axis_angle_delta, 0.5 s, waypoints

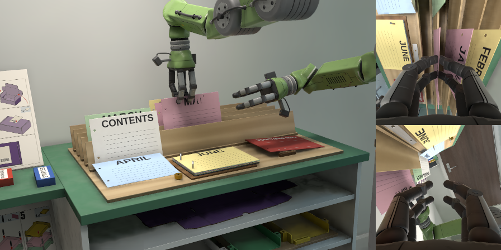R 453 110 988, 1 99 -16, -93 6 36, 20, tips 18 -18 147, 18 18 147, -18 18 146, -18 -18 146. L 594 232 980, -6 0 -100, 100 0 -6, 0, tips 18 5 146, 18 -5 146, -18 -6 145, -18 4 146. Base. Camera -649 799 1257, 88 -41 -25, -43 -90 -3

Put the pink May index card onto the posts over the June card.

right position: 0.3 0.0 0.7; rotation: 0.03 -0.99 0.16 22.8; gripper: 2.0; thumb: 0.0 0.0 0.0; index: 0.0 -0.1 0.0; middle: 0.0 -0.1 0.0; ring: 0.0 0.0 0.0
left position: -2.5 0.9 8.6; rotation: -0.35 -0.92 0.16 2.8; thumb: 0.0 -3.1 -2.2; index: 0.0 4.4 -3.7; middle: 0.0 4.1 -3.4; ring: 0.0 -4.3 -3.6
base: 0.0 0.0 0.0
